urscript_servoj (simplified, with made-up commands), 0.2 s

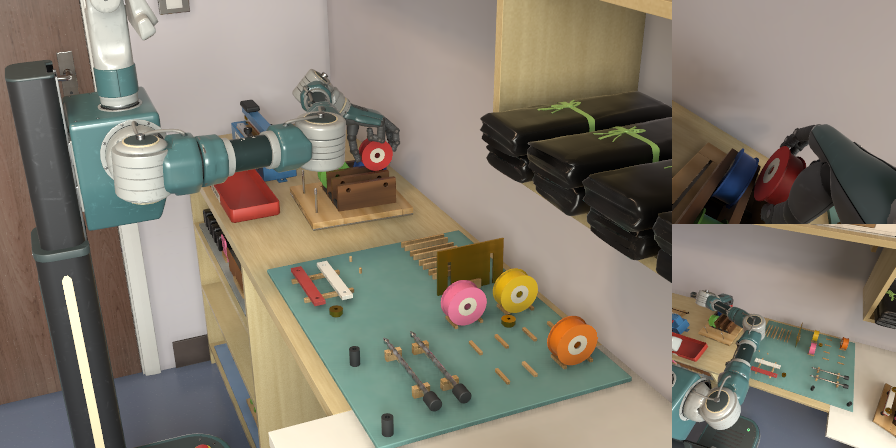R joints 87 -5 -88 73 37 -85 83, 630 198 128, 21 -3 -98, 98 -7 21, 71, tips 15 5 124, 24 91 125, 6 91 125, -10 43 56, -22 42 51. Torso joints 589. Base. Camera -56 -1569 833, 28 86 -43, 94 -33 -4
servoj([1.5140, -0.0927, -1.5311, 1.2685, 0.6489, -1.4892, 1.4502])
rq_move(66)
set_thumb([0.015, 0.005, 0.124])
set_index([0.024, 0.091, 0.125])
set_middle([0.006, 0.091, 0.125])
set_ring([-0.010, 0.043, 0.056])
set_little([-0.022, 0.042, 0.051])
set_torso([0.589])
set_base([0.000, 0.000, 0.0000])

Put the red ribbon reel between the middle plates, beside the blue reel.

servoj([1.5043, -0.0917, -1.5360, 1.2686, 0.6401, -1.4834, 1.4544])
rq_move(105)
set_thumb([0.016, 0.016, 0.125])
set_index([0.023, 0.086, 0.125])
set_middle([0.006, 0.085, 0.125])
set_ring([-0.011, 0.044, 0.055])
set_little([-0.021, 0.041, 0.052])
set_base([0.000, 0.000, 0.0002])
